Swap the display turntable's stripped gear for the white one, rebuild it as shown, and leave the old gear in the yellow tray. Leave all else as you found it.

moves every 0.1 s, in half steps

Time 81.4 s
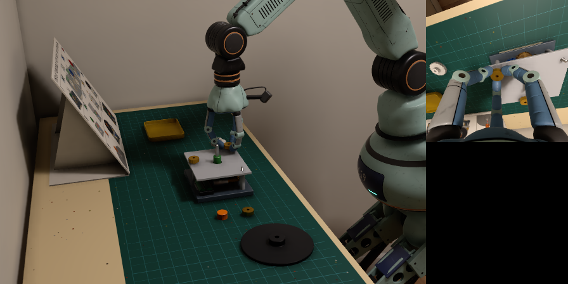C523 R504633566500600500460500409019t500483647i515508647m484508646e573529598

R498498499498380499500
R498498499498384499500
R501498498500382500500
R501498498500380500500
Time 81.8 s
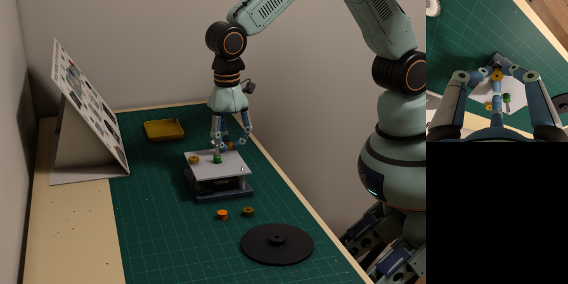C523 R503633566500600500545500411019t500483647i515508647m484508646e573529598

R501498498498380499500
R501498498498382499500
R501498498500384500500t500510495i488493494m512494494
R501498498500384500500t500503498i496497498m504498498
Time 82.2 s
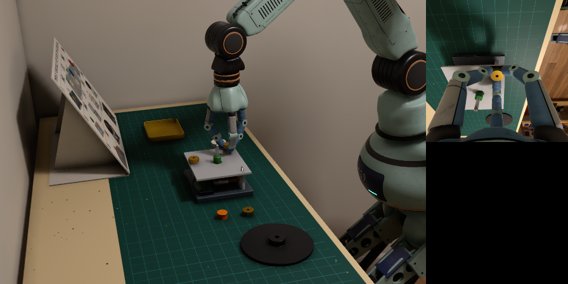C523 R503633566500600500598500479019t500483647i516508647m484508646e573529598

R501498498498392499500t500499500i501500500m499501500
R500500500498430499500t500497500i502502500m497502500
R500500500500474500500t500496500i503502500m496502500
Rm497502500
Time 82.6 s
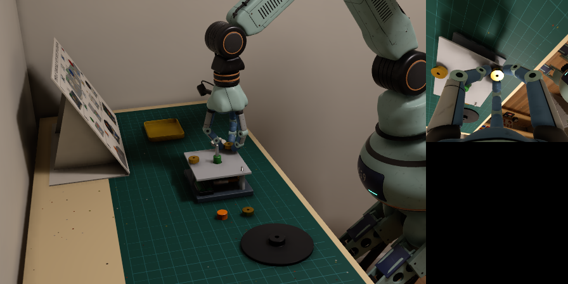C523 R503633565500600500598500521027t500479647i518510647m481510646e572530598

Rm499501500
R500500500500508500500t500499500i501501500
R500500500500550500500
R500498500502594501500m500501500
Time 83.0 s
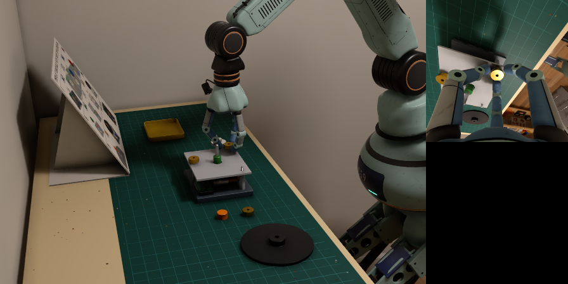C523 R503633565500600500600500496029t500477647i520511647m480511646e572529598

R500498500502616501500
R500500500500618500500
R500500500500618500500
R500500500502618501500
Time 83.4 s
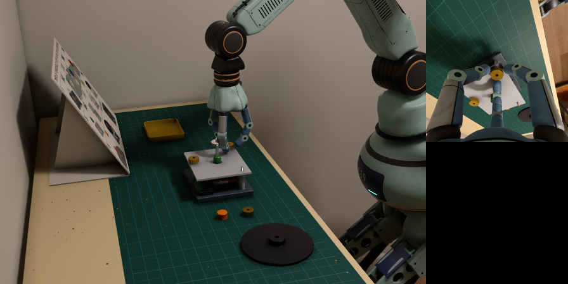C523 R503633565500600500559500419030t500477647i520511647m480512646e573529598

R500500500502618501500
R500500500500616500500
R500500500500616500500
R500500500500618500500
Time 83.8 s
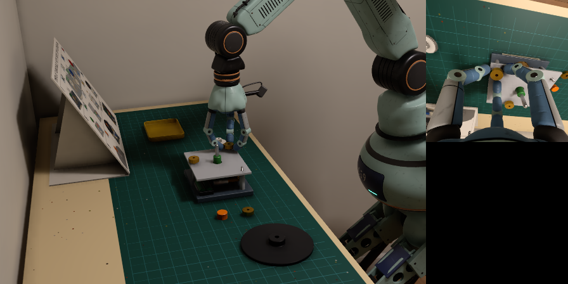C523 R503633565500600500475500403030t500477647i520511647m480512646e573529598

R500500500502618501500
R500500500502616501500
R500500500500618500500
R500500500500620500500
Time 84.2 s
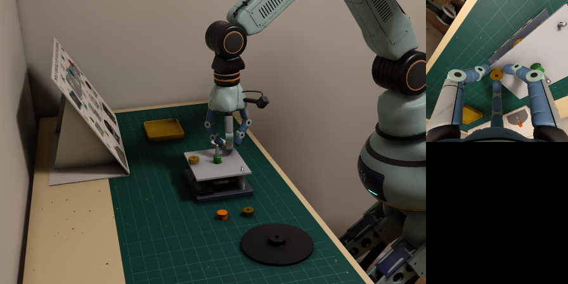C523 R503633565500600500414500448030t500477647i520511647m480512646e573529598

R500500500500620500500
R500500500502618501500
R500500500502618501500
R500500500502616501500
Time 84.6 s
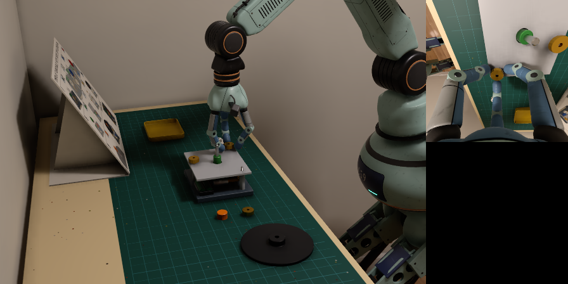C523 R503633565500600500411500545030t500477647i520511647m480512646e573529598

R500500500500616500500
R500500500499618502500
R500500500502618501500
R500500500502618501500
